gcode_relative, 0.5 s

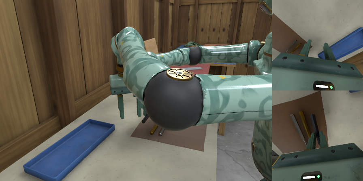R 553 -1 55, 0 0 -100, 100 1 0, 14. L 537 207 152, -1 0 -100, 83 56 -1, 42. Base. Camera 303 711 423, 37 -87 -34, -92 -38 -2

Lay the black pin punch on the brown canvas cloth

T1 G91 G1 X-6.1 Y11.8 Z-32.9 A0.0 B-0.1 C-0.5 S0.2
T2 G91 G1 X20.1 Y9.7 Z-77.6 A-0.5 B-0.2 C-29.3 S26.5
